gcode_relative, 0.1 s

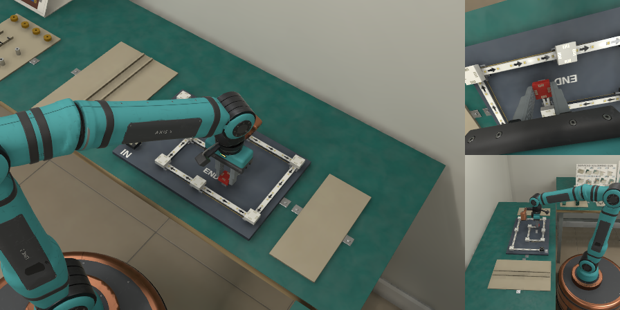R 422 -289 40, 0 0 -100, 23 97 0, 29. Camera -392 -541 1179, 60 18 -78, 36 -93 7

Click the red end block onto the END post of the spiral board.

G91 G1 X0.0 Y0.1 Z-4.1 A0.0 B0.0 C0.0 S0.5
